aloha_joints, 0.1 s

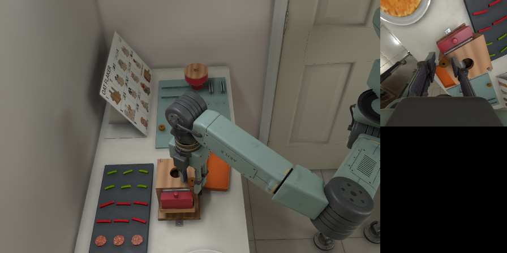R joints -53 107 74 95 71 103 84, 721 18 910, 0 0 -100, 75 -66 0, 36. Torso joints 529. Camera 781 599 1728, -8 -68 -73, -98 17 -5
[-0.917, 1.866, 1.295, 1.665, 1.244, 1.805, 1.462, 0.30, 0.529]

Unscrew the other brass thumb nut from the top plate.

[-0.915, 1.854, 1.286, 1.667, 1.254, 1.814, 2.016, 0.30, 0.530]
